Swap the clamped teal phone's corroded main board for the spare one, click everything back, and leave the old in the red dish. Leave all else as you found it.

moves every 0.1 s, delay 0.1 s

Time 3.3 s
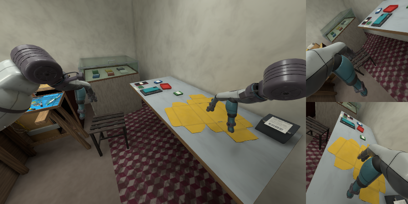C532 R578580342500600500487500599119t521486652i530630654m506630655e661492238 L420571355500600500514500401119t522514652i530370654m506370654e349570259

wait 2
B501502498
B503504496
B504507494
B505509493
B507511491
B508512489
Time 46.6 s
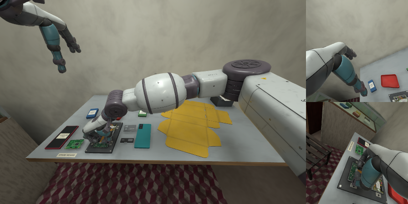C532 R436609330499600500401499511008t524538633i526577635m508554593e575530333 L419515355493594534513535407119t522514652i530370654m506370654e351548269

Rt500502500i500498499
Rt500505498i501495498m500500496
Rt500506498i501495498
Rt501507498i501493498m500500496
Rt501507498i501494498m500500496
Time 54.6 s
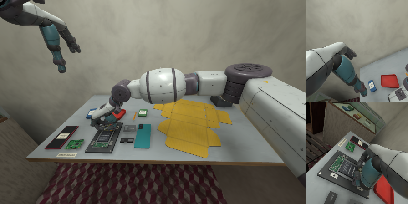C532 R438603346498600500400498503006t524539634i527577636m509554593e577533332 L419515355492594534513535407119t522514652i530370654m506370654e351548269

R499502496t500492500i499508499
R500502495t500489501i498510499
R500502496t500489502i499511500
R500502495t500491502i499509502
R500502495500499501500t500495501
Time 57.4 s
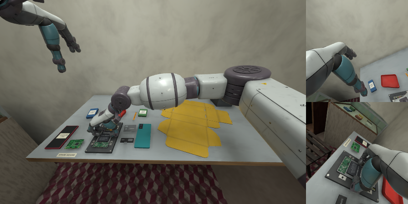C532 R438609340497600500400497502028t524523634i525590636m509554593e577535333 L419515355493594534513535407119t522514652i530370654m506370654e351548269

Rt501511497i502489496
Rm500500496
Rt500511496i501488496m500500496
R500502500m500500496
R500501500t501511497m500500496
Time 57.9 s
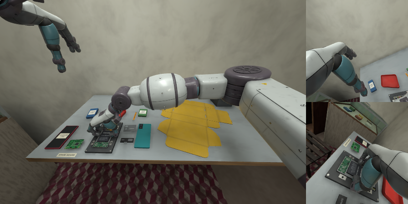C532 R438609340496600500400496502027t524525634i525590635m509554586e577535332 L419515355493594534513535407119t522514652i530370654m506370654e351548269

R500498500m500500496
R500496500
R501491504m500500496
R502486511t501512497i501494499m500501497
R505487524t500511497i500496500e503496499
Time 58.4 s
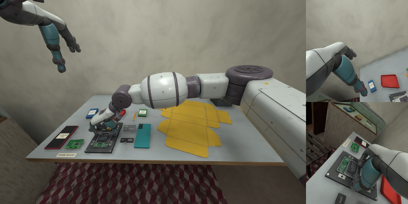C532 R439606341496600500400496502016t525530633i527578631m509554581e578534332 L419515355492594534513535407119t522514652i530370654m506370654e351548269

R506493529i500496500m500502499
R505499520t498497502i498508504m500500513
R502501506t499494503
Ri499508503
hold
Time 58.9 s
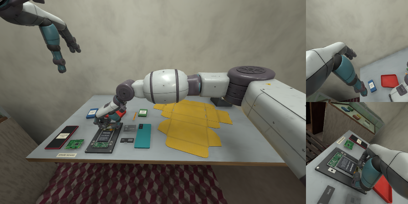C532 R441604349496600500400496502014t524534633i526583635m509554591e580535332 L419515355493594534513535407119t522514652i530370654m506370654e351548268

hold
hold
R499501497t500497500i500502500
R498501493t500494500i499506500
R497502491t500491501i499509500
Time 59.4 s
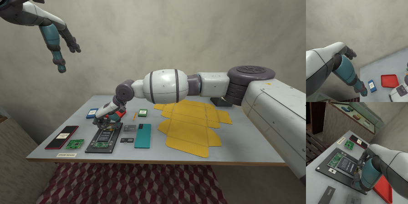C532 R440604349496600500400496502018t524532633i526585635m509555592e579535332 L419515355493594534513535407119t522514652i530370654m506370654e351548269

R497502491t500492502i499507501
R498502491i499504501
R498502491
R498502491
R497502491
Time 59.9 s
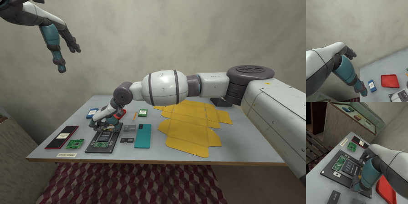C532 R439605344496600500400496502031t524523635i524593636m509555592e579534332 L419515355493594534513535407119t522514652i530370654m506370654e351548269

R497503492
R498504493e498495500
R498506494e498496500
R499506496e499501500
R500509498
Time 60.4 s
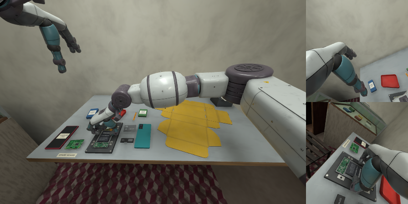C532 R438607340496600500400496502031t524523635i524593636m509555592e578533332 L419515355493594534513535407119t522514652i530370654m506370654e351548269

R500507500
R500505500
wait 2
Rt500502499i500499499
R500503501500500500500t500505499i501495499
hold
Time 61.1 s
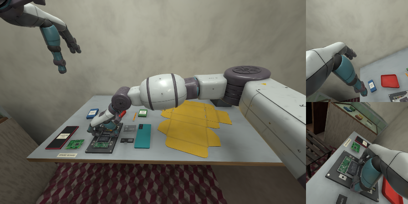C532 R438609340497600500400497502030t524523634i524593636m509555592e577535333 L419515355492594534513535407119t522514652i530370654m506370654e351548269

Rt500499500
R500502500t500503499i500497499m500500499
Rt500505498i500497498m500500497
Rt500506498i500496498m500499496
Rt501507499i501494498m500500496
R500500500i501492498m500500496
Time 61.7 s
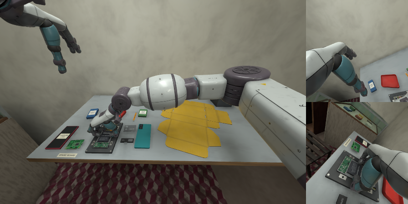C532 R438610340497600500400497502027t524526633i525591635m509554590e577535333 L419515355493594534513535407119t522514652i530370654m506370654e351548269

R500499500
R500498500t500508498i501491498m500500496
R500496500
R500493501t500510497i501491497m500500496
R502489508
